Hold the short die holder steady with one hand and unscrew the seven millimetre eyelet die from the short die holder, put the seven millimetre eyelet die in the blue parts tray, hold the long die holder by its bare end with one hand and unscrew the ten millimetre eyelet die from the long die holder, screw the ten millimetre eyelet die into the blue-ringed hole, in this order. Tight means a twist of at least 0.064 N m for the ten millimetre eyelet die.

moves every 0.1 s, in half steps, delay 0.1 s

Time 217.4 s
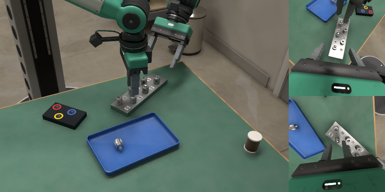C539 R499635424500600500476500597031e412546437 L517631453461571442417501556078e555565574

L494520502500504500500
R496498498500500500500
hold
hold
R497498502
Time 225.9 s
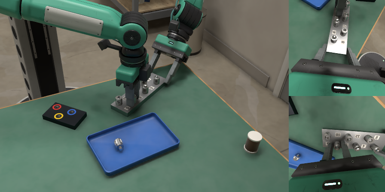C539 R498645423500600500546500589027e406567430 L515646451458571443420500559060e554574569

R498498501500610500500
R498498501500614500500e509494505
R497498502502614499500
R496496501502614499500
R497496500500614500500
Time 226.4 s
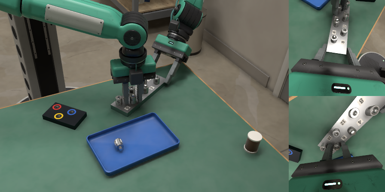C539 R498645424500600500600500506027e407565431 L515646451458570443420500559060e554574569

R497498500500614500500
R498498501500614500500
R497498500499614498500e506492505
R497498502499612498500
R497498502502614499500
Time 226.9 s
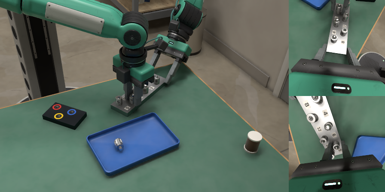C539 R498645424500600499555500417027e408562431 L515646451458571443420500559060e554574569

R498498501502614499500
R497498500500614500500
R496498501500614500500
R496496501500614500500e511490507
R497496500500614500500
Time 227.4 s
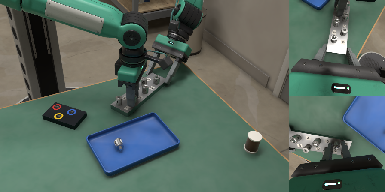C539 R498645423500600500455500411027e408560432 L515646451458571443420500559060e554574569

R498498501500612500500
R498498501500612500500
R498498501500614500500
R496498501500614500500
R496498501500614500500e507486509
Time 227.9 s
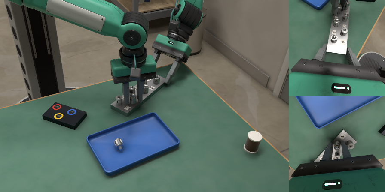C539 R498645424500600500400500494027e410557433 L515646451458571443420500559060e554574569

R497496500500614500500
R498496501500614500500
R498498501500612500500
R496498501500610500500
R496498501500598500500
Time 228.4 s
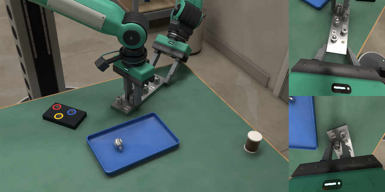C539 R498645424500600500444500583027e412553435 L515646451458571443420500559060e554574569

R497498500500578500500
R498498501500544500500
hold
hold
R497498500500500497473
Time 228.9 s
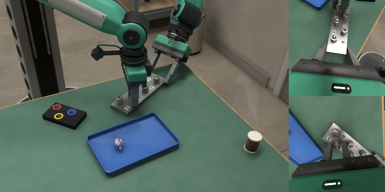C539 R498645424500600500477500597027e413551436 L515646451458571443420500559060e554574569

hold
R496498501500500500500
hold
R497498500500492500500
R497498500500454500500
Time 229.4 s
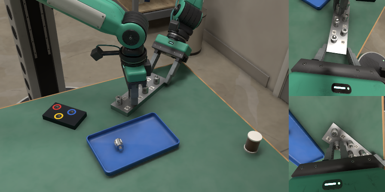C539 R498645424500600500477500597018e412551436 L515646451458571443419500559060e554574569

R497498500498412501500
R496498498498390501500
R496498498500386500500
R496498498499386498500e500514497
R496498498499386498500
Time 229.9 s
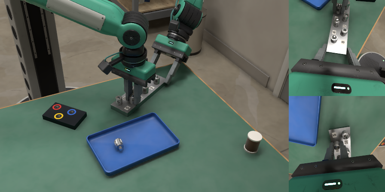C539 R498645424500600500407500538018e411555434 L515646451458571443419500559060e554574569

R496498498499388498500
R496498498499386498500
R497498500499386498500
R497498500499386498500
R497498500499386498500
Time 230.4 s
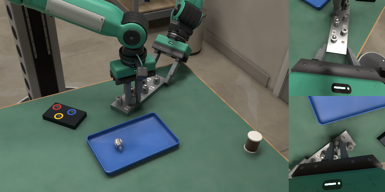C539 R498645424500600500421500439018e409559432 L515646451458571443419500559060e554574569

R497498500499386498500
R497498500499386498500
R497498500499386498500
R497498500499388498500
R497498500499386498500e503512500
